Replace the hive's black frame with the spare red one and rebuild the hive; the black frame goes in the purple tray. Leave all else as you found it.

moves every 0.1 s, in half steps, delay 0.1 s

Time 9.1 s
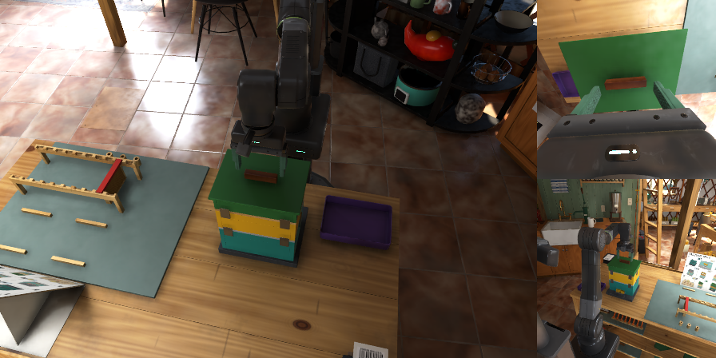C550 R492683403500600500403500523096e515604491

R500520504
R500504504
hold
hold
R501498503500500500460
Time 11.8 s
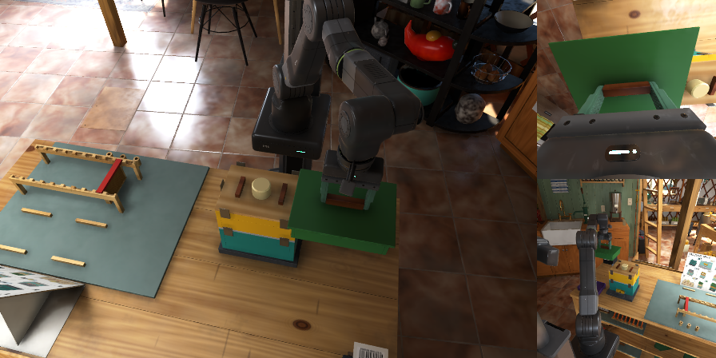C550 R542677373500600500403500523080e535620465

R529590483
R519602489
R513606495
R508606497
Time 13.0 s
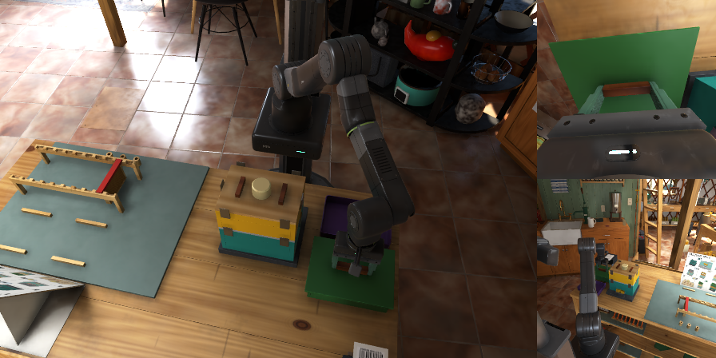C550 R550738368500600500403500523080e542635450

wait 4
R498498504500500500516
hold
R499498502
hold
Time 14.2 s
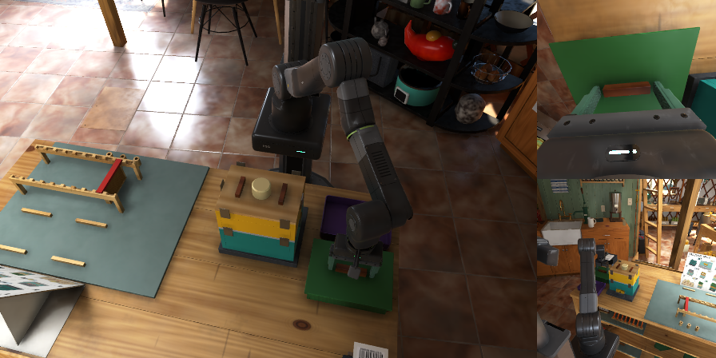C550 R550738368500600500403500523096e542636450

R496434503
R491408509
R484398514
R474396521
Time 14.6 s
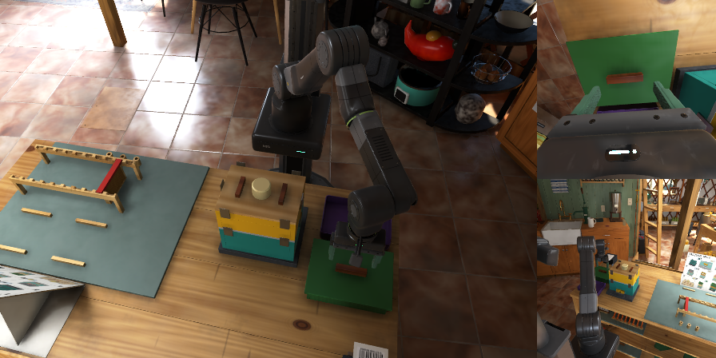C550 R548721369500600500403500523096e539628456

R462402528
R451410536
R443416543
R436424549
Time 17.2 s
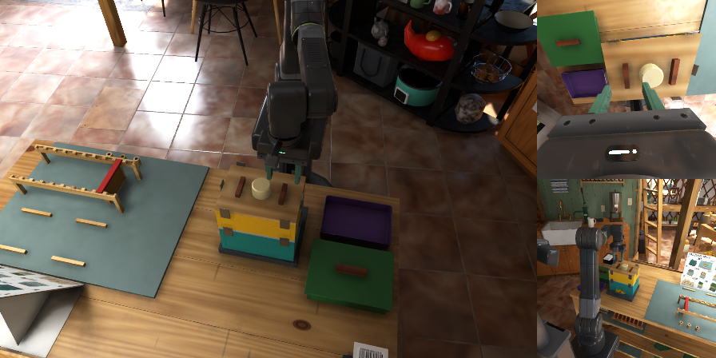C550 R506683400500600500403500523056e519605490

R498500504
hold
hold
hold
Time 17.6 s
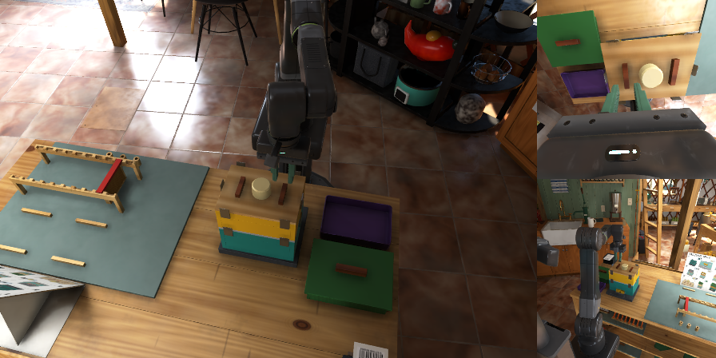C550 R506683400500600500403500523026e519605490

hold
R502512501
R503534499
R501550498
R499554502
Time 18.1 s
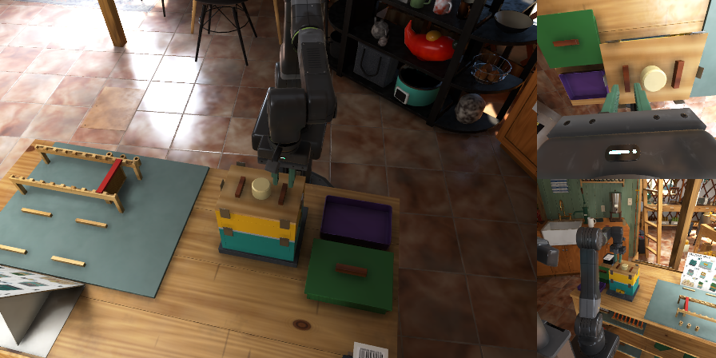C550 R506690400500600500403500523026e519606488

R498546504
R499534502
R501520503
R501508503
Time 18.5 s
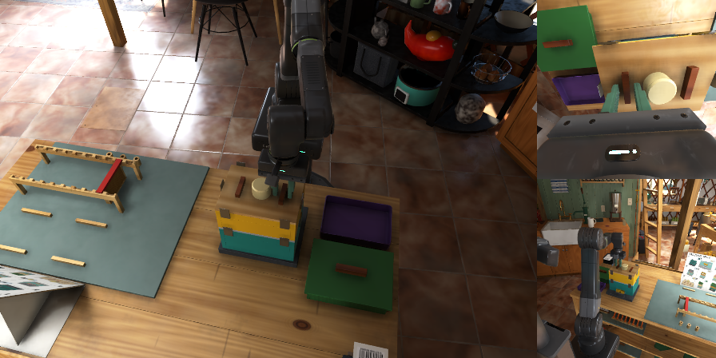C550 R506698400500600500403500523026e519607485

hold
hold
R499498502500500500474
hold
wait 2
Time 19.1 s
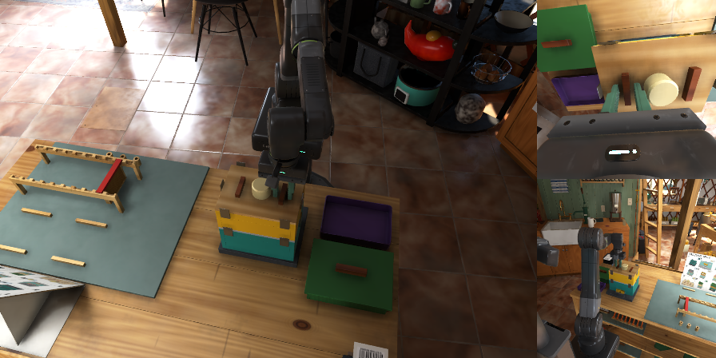C550 R506699400500600500403500523011e519607485

R500498504
hold
R501496503
R499482502
R499466502
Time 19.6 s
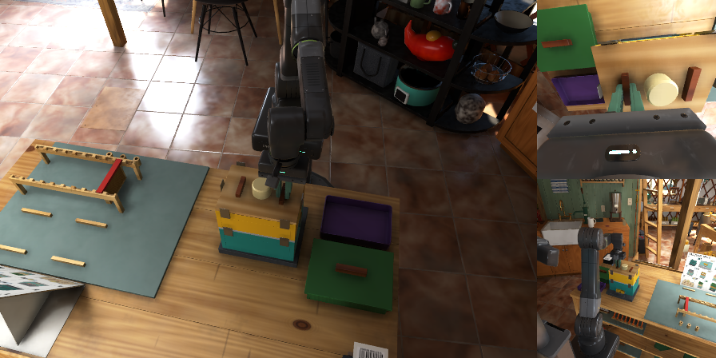C550 R506697400500600500403500523011e519606486

R500454504
R496448503
R477454502
R453468501
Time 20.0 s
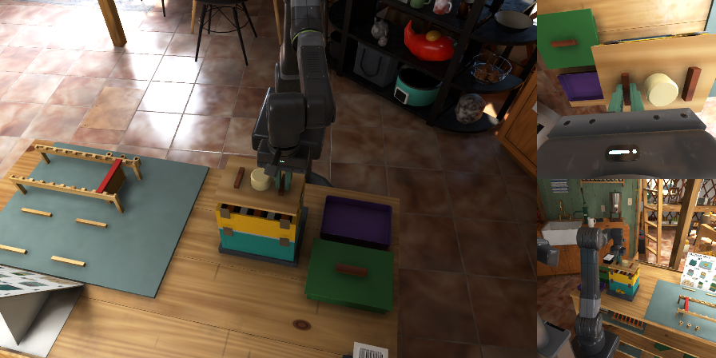C550 R504688400500600500403500523011e518605488

R425482503
R403490503
R391496504
R389498503
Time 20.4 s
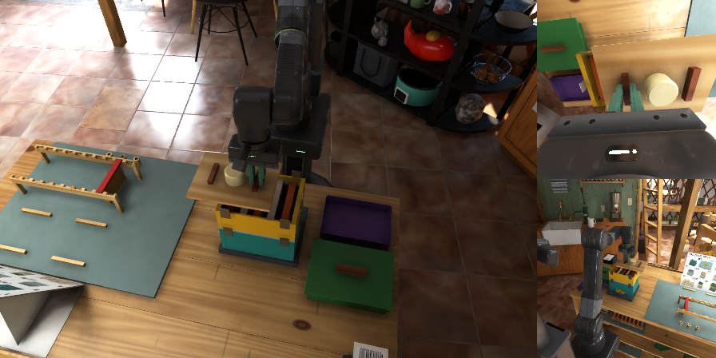C550 R484685400501600500403501523011e512606486

R389502503
R391504504
R392512502
R394520501
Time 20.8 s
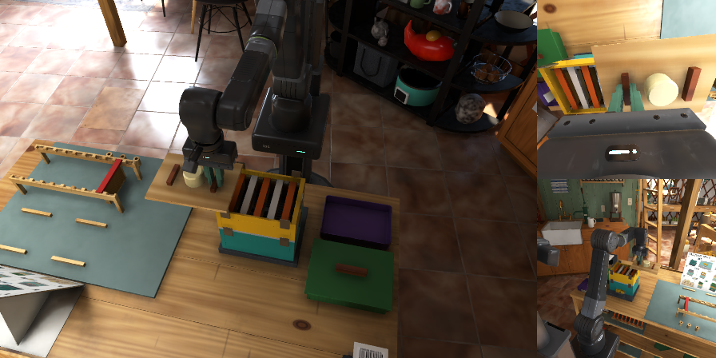C550 R459687400501600500403501522011e502610480

R401536502
R409552504
R420566503
R432580502
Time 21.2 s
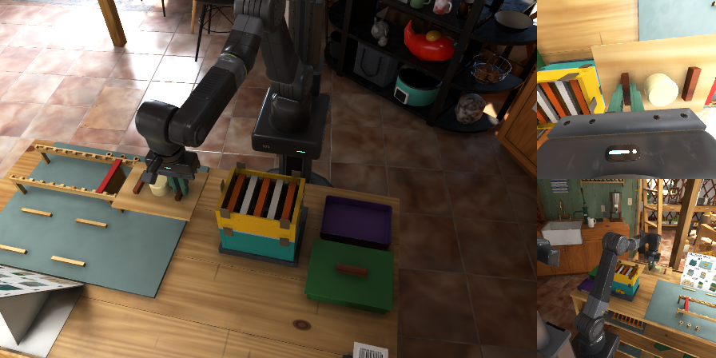C550 R439699401501600500403501523011e491617473

R445590502
R456596503
R470600503
R479604503
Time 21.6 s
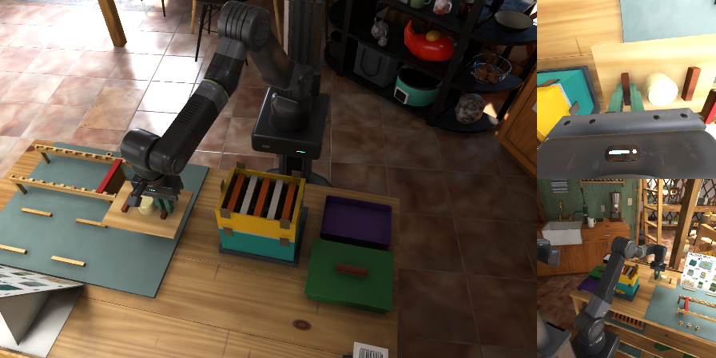C550 R428720401501600500403501523011e483625466

R487604500
R493600501499500502500
R496582503
R499558502
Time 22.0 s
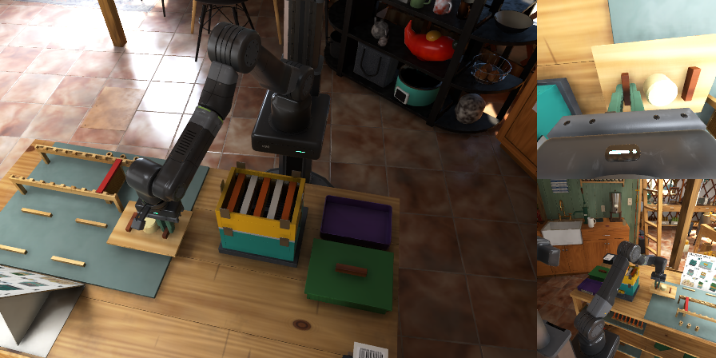C550 R425743401501600500403501522011e477633459

R502536501
R504524502
hold
hold
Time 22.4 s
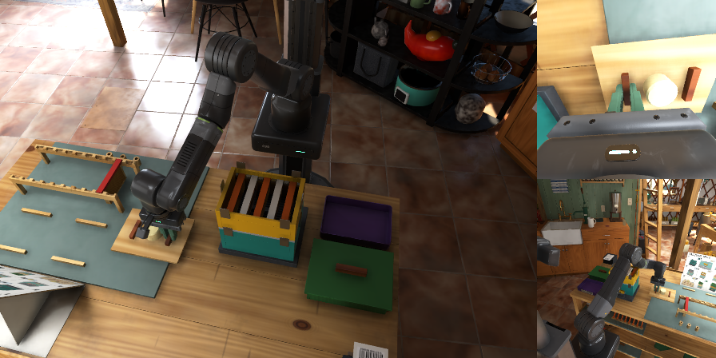C550 R425748401500600500403500522011e476636457

R501500503
hold
R502498501
hold
hold
hold
R502498501500500500515
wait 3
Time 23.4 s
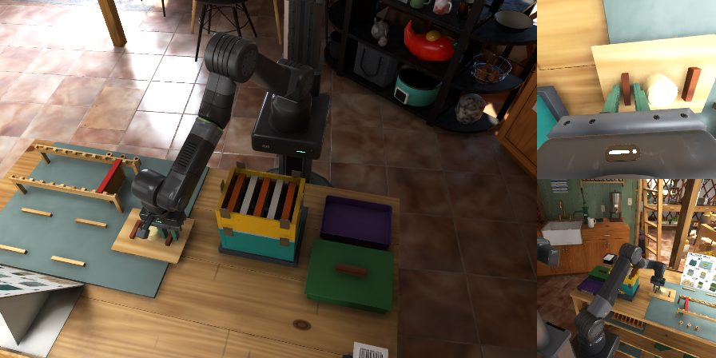C550 R425748401500600500403500523026e476636457

R501496503
R502474501
R502442501
R506414501
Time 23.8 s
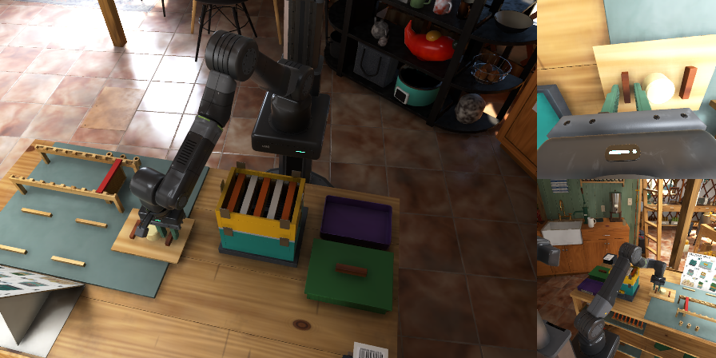C550 R425740401500600500403500522026e478633459

R510398503
R519392503
R532396503
R546402502
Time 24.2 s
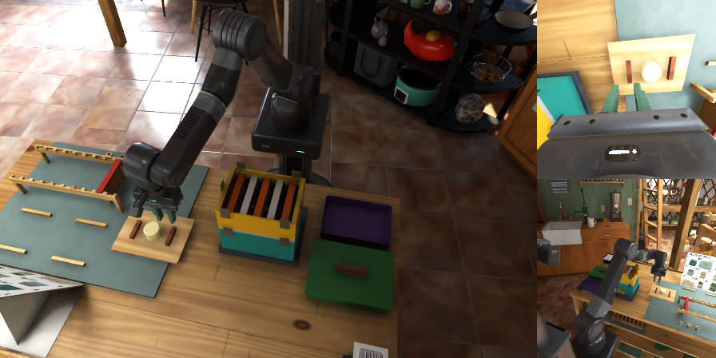C550 R429720401500600500403500523026e484624466

R556406503
R569416505
R580424506
R589434506
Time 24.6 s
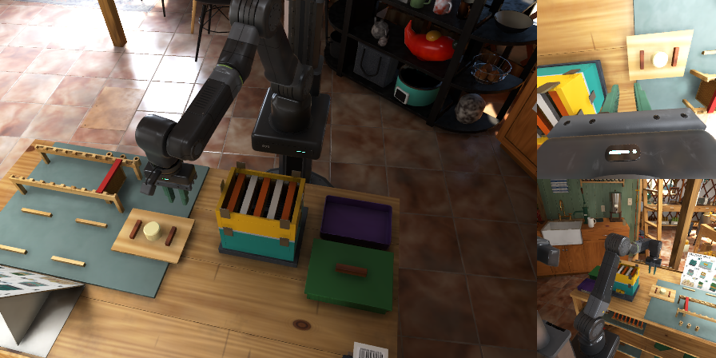C550 R446699401500600500403500523026e494615475

R593444506
R598452506
R601460508
R603466508
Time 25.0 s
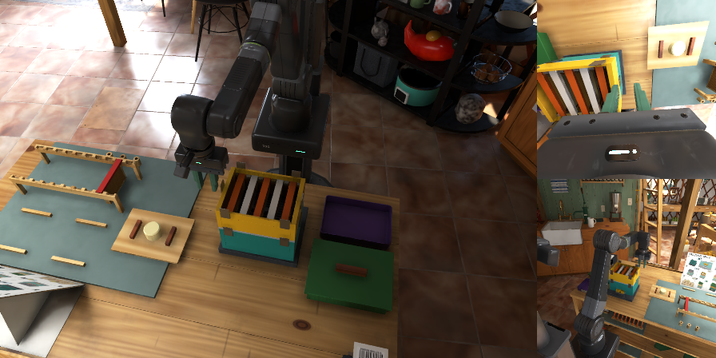C550 R468689402500600500403500523026e505608483

R604470507
R606476506
R608482507
R607486508
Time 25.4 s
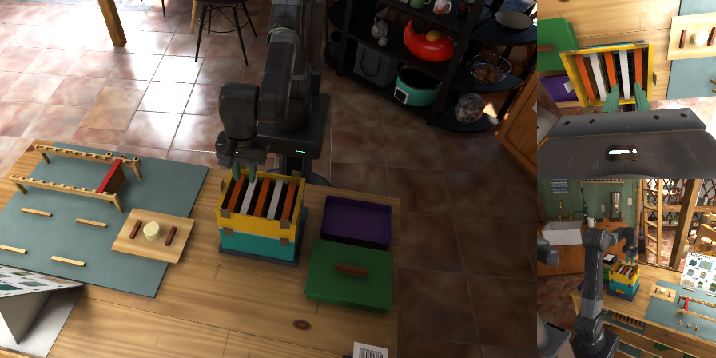C550 R489685403500600500403500523026e514605490

R606488508
R598496508
R586506507
R555518505
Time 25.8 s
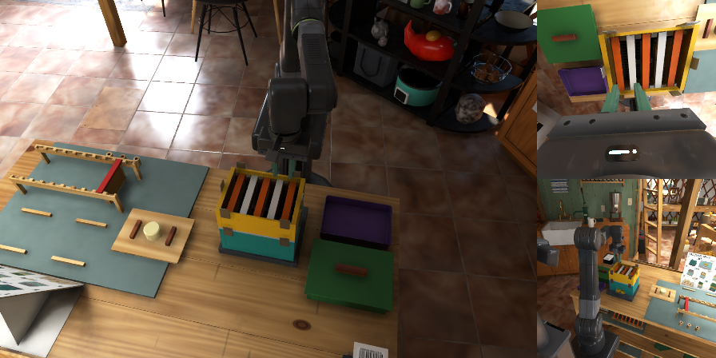C550 R510685404499600500403499523026e520603494

R525528503
R506526501
R499516502
R499506502
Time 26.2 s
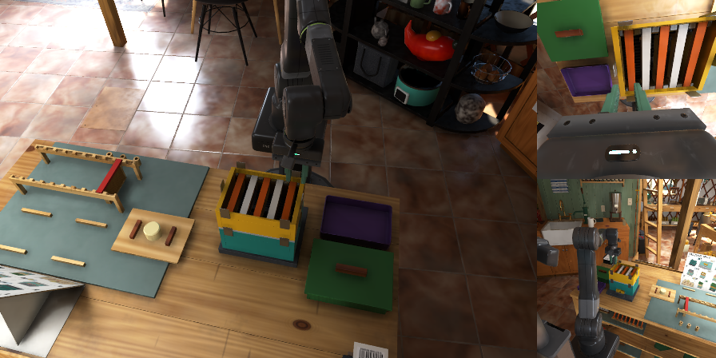C550 R514690404500600500403500523026e521604493

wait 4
R498500504
hold
R498498504
hold
hold
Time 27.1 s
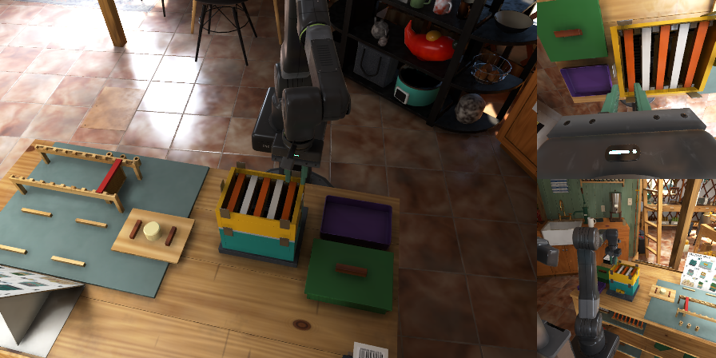C550 R513690405500600500403500523026e521604493

R499500502500500500521
hold
hold
hold
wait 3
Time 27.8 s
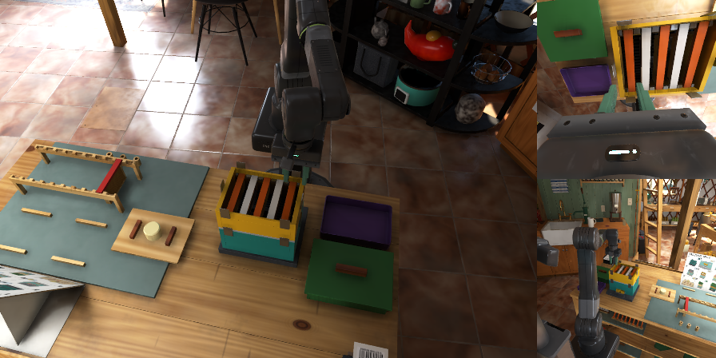C550 R513690405500600500403500523047e521604493

hold
hold
R499520502
R498548504
R496556503
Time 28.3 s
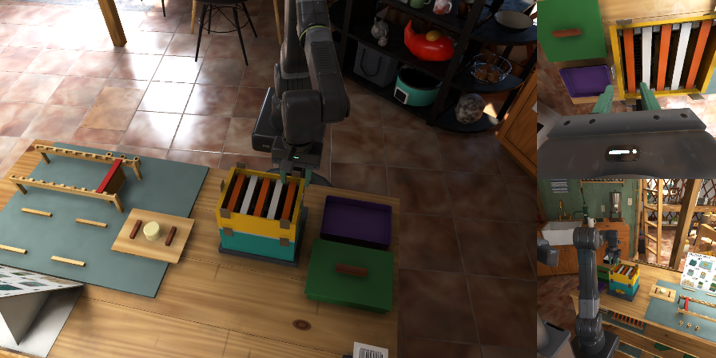C550 R513697405500600501403500523047e521604491

R499550502
R499544502
R501540503
R499538502
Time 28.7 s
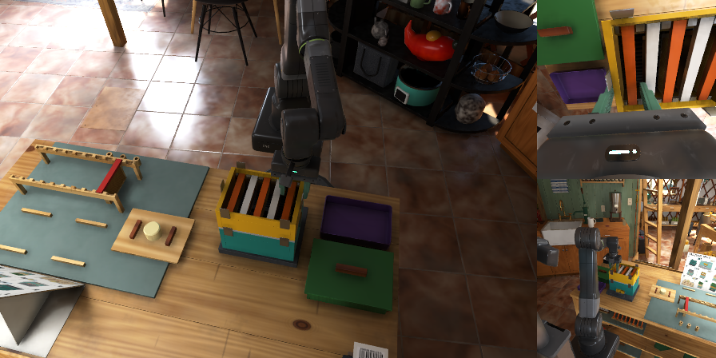C550 R513706405500600500403500523047e522606487

R499536502
R499524502
hold
hold
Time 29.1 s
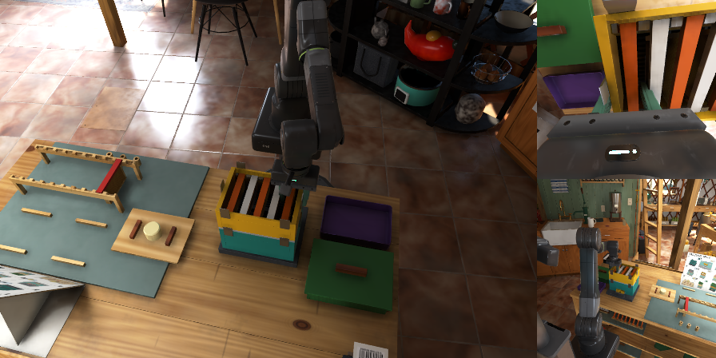C550 R513712405500600500403500523047e522607485

hold
hold
R501498503500500500494
hold
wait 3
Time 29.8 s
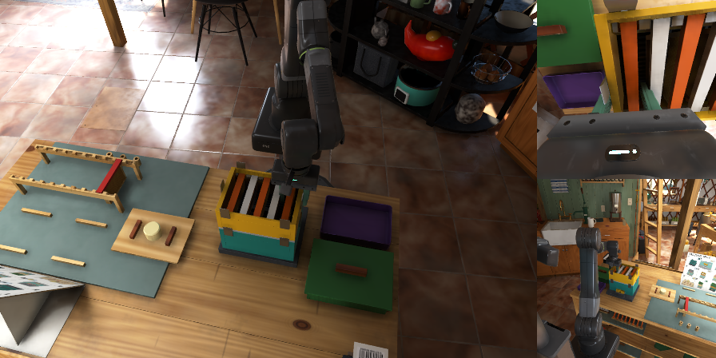C550 R513711405500600500403500522042e522607485

hold
R499502502
R499510502
R498516504
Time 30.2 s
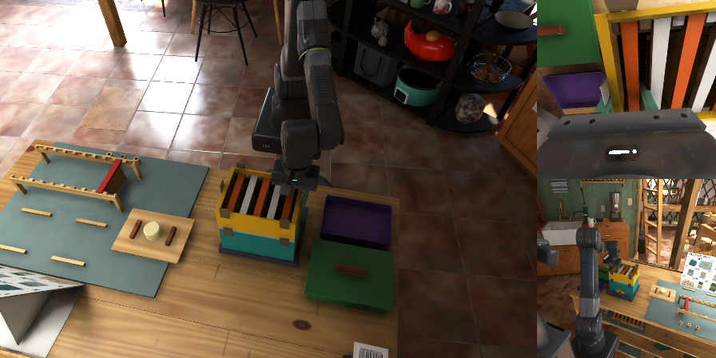C550 R513713405500600501403500522042e522607484

R499516502
R499514502
hold
R499502502
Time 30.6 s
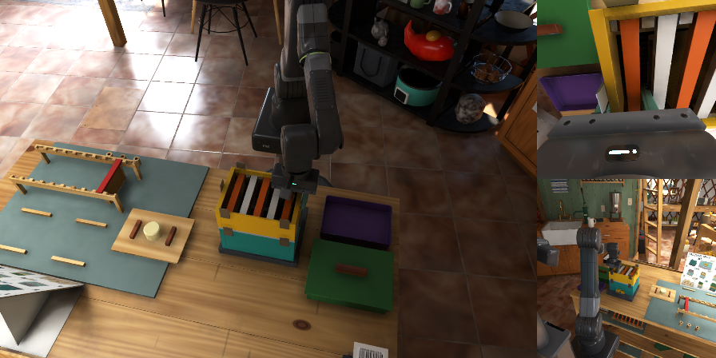C550 R513715405500600500403500522042e522608483

hold
hold
R498500504498500499460
hold
hold
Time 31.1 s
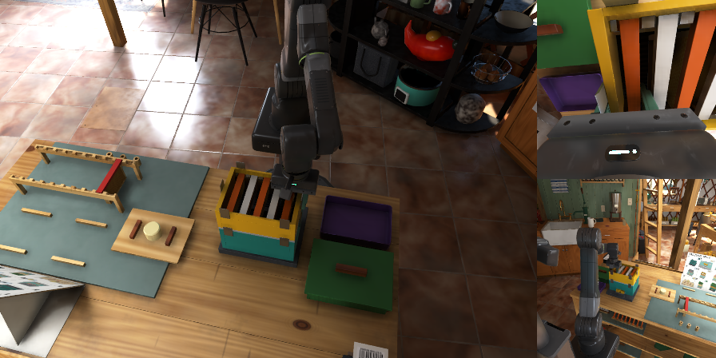C550 R514716405501600500403501522039e522608483

R496498503
R496496503500500500500
R496492503
R496474503
R493454505
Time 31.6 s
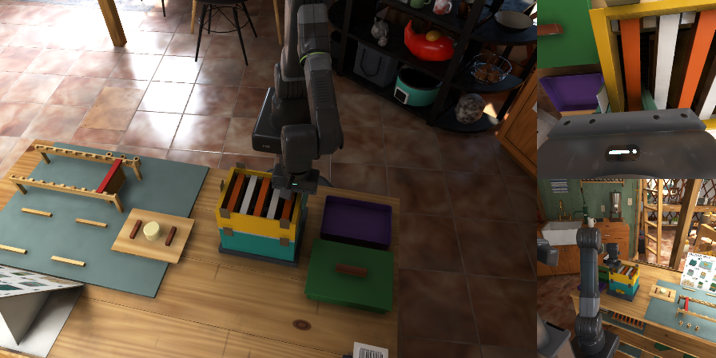C550 R513714405502600500403502522039e522607484

R476440517
R456438530
R434454543
R418472553
